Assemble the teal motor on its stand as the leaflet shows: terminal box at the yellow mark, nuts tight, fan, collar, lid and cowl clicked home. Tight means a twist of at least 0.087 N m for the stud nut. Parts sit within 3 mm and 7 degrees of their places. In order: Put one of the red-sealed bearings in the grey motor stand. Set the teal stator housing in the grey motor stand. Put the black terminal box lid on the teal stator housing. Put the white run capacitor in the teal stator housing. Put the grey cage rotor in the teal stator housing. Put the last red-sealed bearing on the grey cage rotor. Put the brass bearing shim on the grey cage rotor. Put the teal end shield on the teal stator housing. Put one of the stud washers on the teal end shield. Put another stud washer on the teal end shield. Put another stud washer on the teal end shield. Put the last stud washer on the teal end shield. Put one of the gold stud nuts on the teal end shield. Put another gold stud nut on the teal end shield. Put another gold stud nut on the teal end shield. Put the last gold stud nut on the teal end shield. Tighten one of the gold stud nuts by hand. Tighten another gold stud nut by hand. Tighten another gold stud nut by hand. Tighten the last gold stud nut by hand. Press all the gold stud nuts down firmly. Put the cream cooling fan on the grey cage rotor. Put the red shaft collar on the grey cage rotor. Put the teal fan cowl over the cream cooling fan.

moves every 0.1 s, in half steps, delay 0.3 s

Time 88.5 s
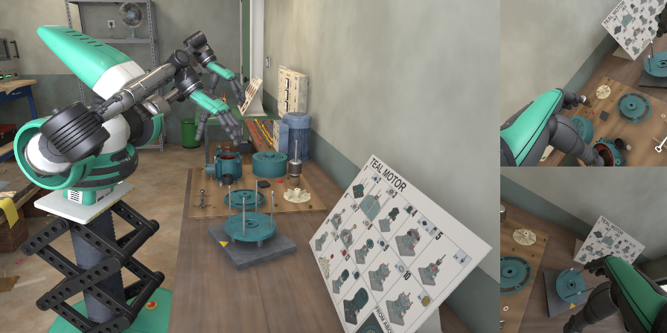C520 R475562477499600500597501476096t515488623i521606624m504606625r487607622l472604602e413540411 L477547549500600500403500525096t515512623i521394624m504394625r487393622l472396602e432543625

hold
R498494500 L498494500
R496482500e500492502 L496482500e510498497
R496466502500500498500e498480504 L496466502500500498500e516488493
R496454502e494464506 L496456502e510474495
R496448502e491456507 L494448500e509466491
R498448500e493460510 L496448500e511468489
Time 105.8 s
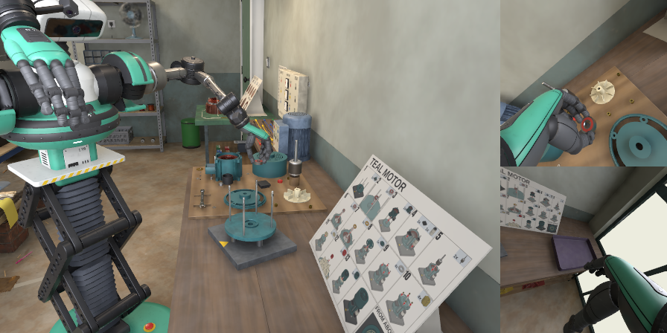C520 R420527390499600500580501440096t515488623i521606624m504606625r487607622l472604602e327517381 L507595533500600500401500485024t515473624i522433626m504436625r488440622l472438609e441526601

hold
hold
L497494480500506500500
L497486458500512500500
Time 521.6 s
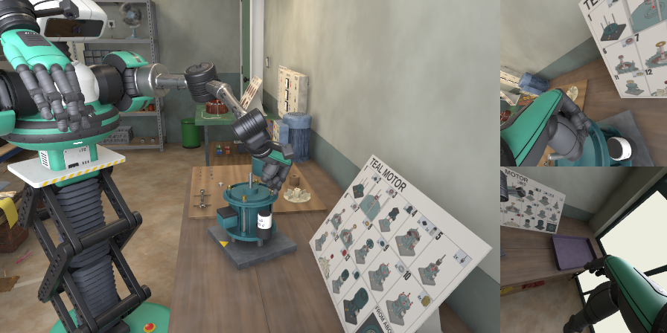C520 R421528388499600501580502440096t515488623i521606624m504606625r487607622l472604602e327517381 L514589451489599513427500431000t521456580i518452625m506456574r490460567l478461560e463526505

L467498514504498504500
L463498512
L463498512i498502499
L459498507
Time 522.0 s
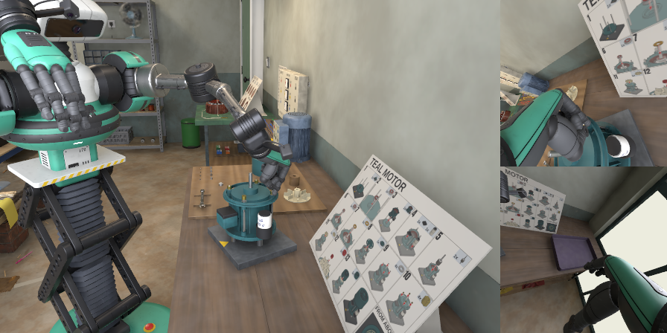C520 R421528388499600501580502440096t515488623i521606624m504606625r487607622l472604602e327517381 L514589451489599513427501432000t521456580i518449625m506456574r490460567l478461560e463526505

L458498505i497505498
L462494499i497509497
L468492500i496508498
L491488507i499501500
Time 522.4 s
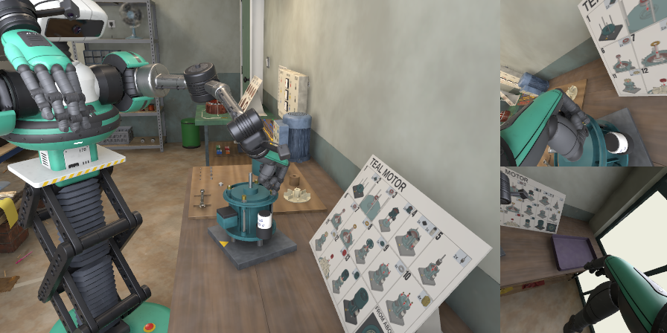C520 R421528388499600501580502440096t515488623i521606624m504606625r487607622l472604602e327517381 L512588449489599513427501432000t521456580i518443627m506456574r490460567l478461560e462526504

L503498514i500499500
L507502511
hold
Li500501500
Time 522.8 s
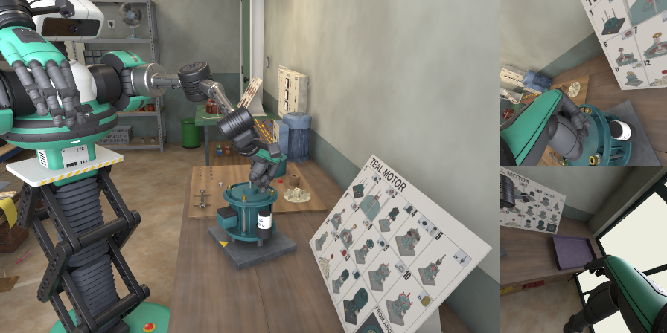C520 R418527390500600500580500440096t515488623i521606624m504606625r487607622l472604602e327517381 L506587450487598514428500431000t521456580i517452624m506456574r490460567l478461560e461526503

Li500502500
Li500501500
Li500499500
L509504493500506500500
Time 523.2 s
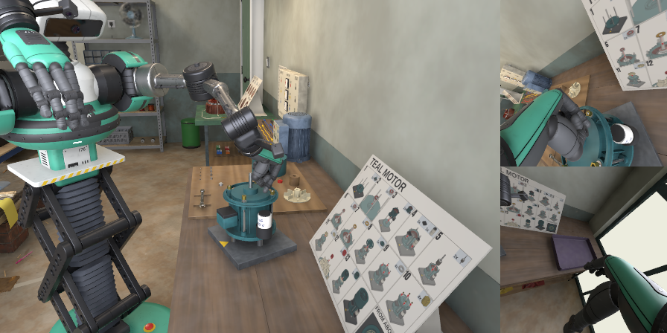C520 R420527389499600501580501440096t515488623i521606624m504606625r487607622l472604602e327517381 L508587451487598514428500431000t521456580i517452624m506456574r490460567l478461560e463526505

L519508481500518500500
L525508484500526500500i500498501
L530506504500528500500i500498501
L518504525500522500500
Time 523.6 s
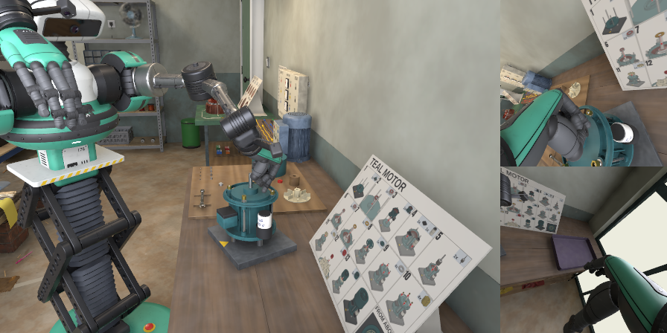C520 R419527390499600500580501440096t515488623i521606624m504606625r487607622l472604602e327517381 L508587451487598514427500432000t521456580i518454624m506456574r490460567l478461560e462526504

L497502538e523476554
L486502533i499499500e517482543
L486502527i499495502
L495502514500498500500i498491503
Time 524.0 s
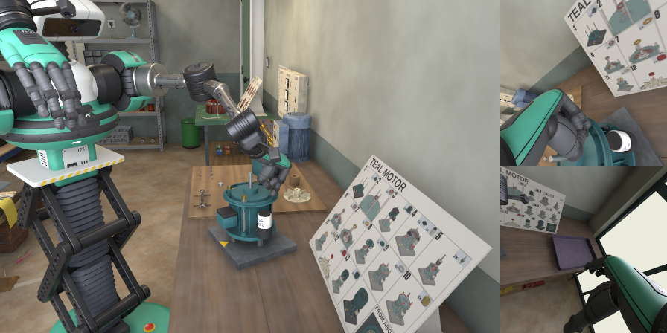C520 R419527389499600501580501440096t515488623i521606624m504606625r487607622l472604602e327517381 L513589451490598517415500447000t521456580i518453624m506456574r490460567l478461560e464526507

Li498492503
Li499495502
L500502498i498492503
L496502496i498493502
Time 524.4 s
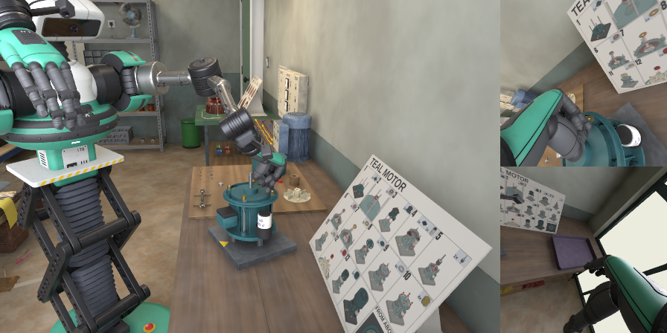C520 R418527389499600501580501440096t515488623i521606624m504606625r487607622l472604602e327517381 L511589455490598516415500448000t521457581i518456623m506456574r490460567l478461560e466524513

L494502496i498492503
L494502496i498493502
L494500496
L496500496i499496501
